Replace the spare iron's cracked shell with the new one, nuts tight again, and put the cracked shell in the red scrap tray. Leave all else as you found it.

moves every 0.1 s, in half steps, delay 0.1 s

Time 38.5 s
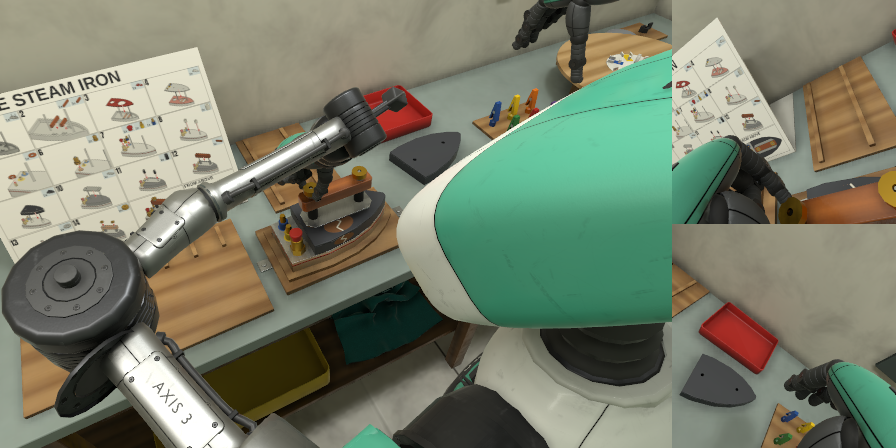C548 R581590413500600500453500588096t515488623i521606624m504606625r487607622l472604602e654592362 L490629382497600502585504447010t514471624i515437625m507455563r490459557l478458551e456579303

L503496503499372502500i502515495r499498499e610464578
L501496503499380504500t504488497i502511497r499499500e601488564
L500496500499422502500t501496499i500504499r500501500
Lt500501500i500499500r501501500
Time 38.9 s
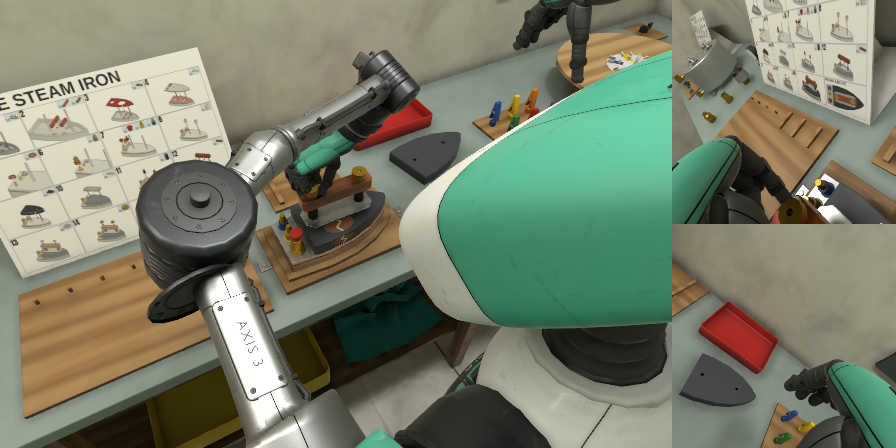C548 R581590413500600500453500588096t515488623i521606624m504606625r487607622l472604602e655592362 L490628382495600499598505521010t514471624i515436625m507455563r490458556l478458551e473576315

Li500499500
Lt501501500i500498500
Lt501501500i500498500
Lt501503500i500497500
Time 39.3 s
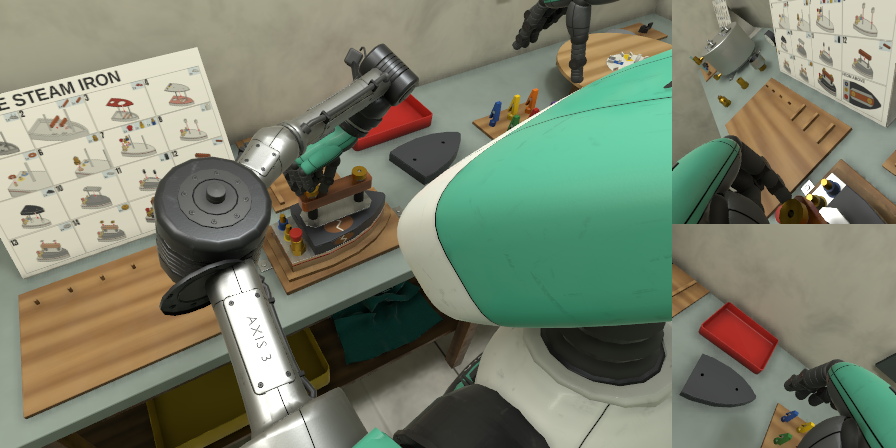C548 R581590413500600500453500588096t515488623i521606624m504606625r487607622l472604602e654592362 L490628382495600499597505524014t514474624i515434625m507455563r491458556l478458551e474576316

hold
Lt500503500i500498500m500501502r500501502l500501501
Lt500501500i500498500m500501505r499501504
L502500501500508500500t501501500m499500506r499499505l500501504
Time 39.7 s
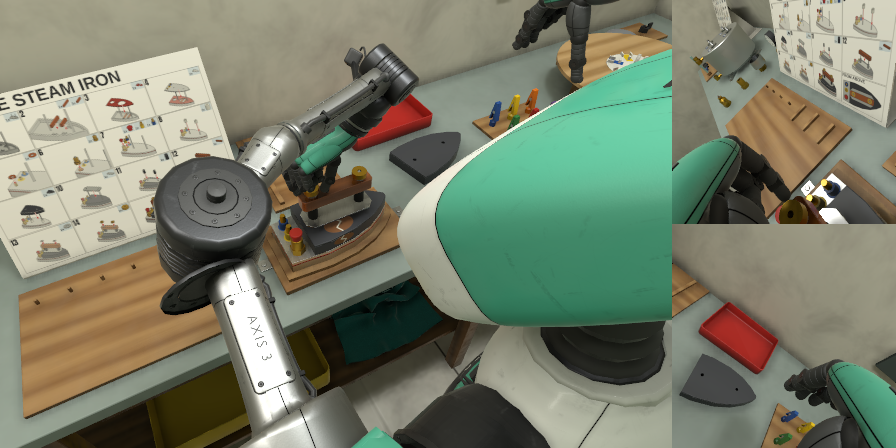C548 R581590413500600500453500588096t515488623i521606624m504606625r487607622l472604602e654592362 L490628382495600499597505523018t514476624i515431625m507456566r490459559l478459552e474576316

L501500503500548500500m499500506r499501506l500501503e473470474
L499498502500594500500i500499500m500500503r500501504l501501506e447446446
L497498497500620500500m500500502r500502503l501501504
L499498496500626500500m500500502r500500502l501501504
